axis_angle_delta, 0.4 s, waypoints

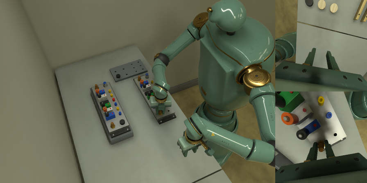R 434 36 848, 0 0 -100, -97 24 0, 24. L 424 367 982, 0 0 -100, 99 11 0, 36. Camera 722 760 1920, -15 -64 -75, -96 28 -5

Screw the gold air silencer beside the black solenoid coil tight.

right position: -0.1 0.0 0.0; rotation: 0.01 0.00 -1.00 20.5; gripper: 0.0
left position: 0.0 0.0 0.0
